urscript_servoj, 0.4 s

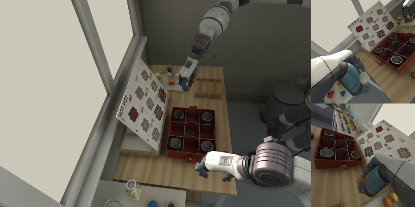R joints 96 42 -98 104 63 -40 20, 687 -27 129, 0 1 -100, 62 78 1, 13, tips 22 35 153, 24 80 155, 9 55 87. L joints -2 66 23 117 69 -63 2, 549 514 213, 0 0 -100, -97 25 0, 44, tips 21 -26 153, 30 -90 155, 6 -90 154. Torso joints 506. Base. Camera 654 819 928, 18 -64 -74, -98 -18 -9
servoj([1.6738, 0.7320, -1.7051, 1.8216, 1.1057, -0.7034, 0.3542]) # right
rq_move(228) # right
set_thumb([0.022, 0.035, 0.153]) # right
set_index([0.024, 0.080, 0.155]) # right
set_middle([0.009, 0.055, 0.087]) # right
servoj([-0.0333, 1.1527, 0.3973, 2.0467, 1.1961, -1.0964, 0.0386]) # left
rq_move(162) # left
set_thumb([0.021, -0.026, 0.153]) # left
set_index([0.030, -0.090, 0.155]) # left
set_middle([0.006, -0.090, 0.154]) # left
set_torso([0.506])
set_base([0.000, 0.000, 0.0000])

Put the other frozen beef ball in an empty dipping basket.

servoj([1.6599, 0.5722, -1.6957, 1.8387, 0.9790, -0.8292, 0.5581]) # right
rq_move(255) # right
set_thumb([0.022, 0.038, 0.152]) # right
set_index([0.023, 0.078, 0.154]) # right
set_middle([0.009, 0.055, 0.088]) # right
servoj([-0.0343, 1.1513, 0.3956, 2.0458, 1.1953, -1.0946, 0.0374]) # left
set_index([0.030, -0.090, 0.154]) # left
set_torso([0.507])
